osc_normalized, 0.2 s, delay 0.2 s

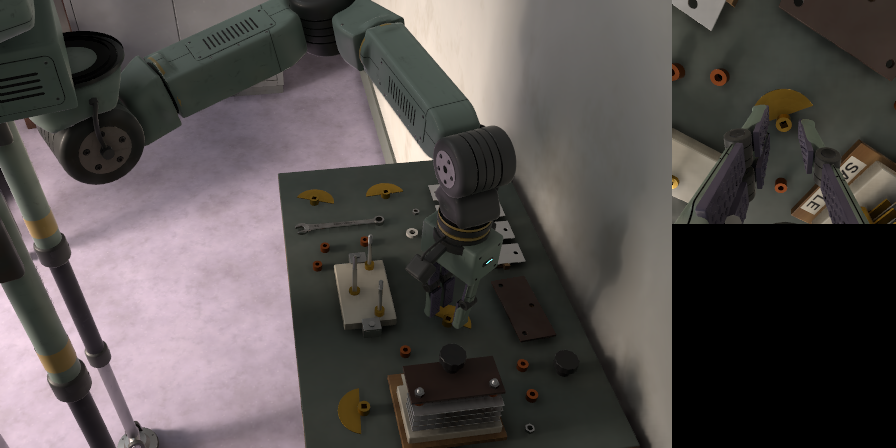R 612 -308 815, 0 0 -100, 34 -94 0, 25. Base. Camera 260 -808 1528, 26 68 -69, 93 -36 -1

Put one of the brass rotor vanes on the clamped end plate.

[0.000, 0.000, -0.005, 0.000, 0.000, 0.000, 0.84, 0.000, 0.000, 0.000]
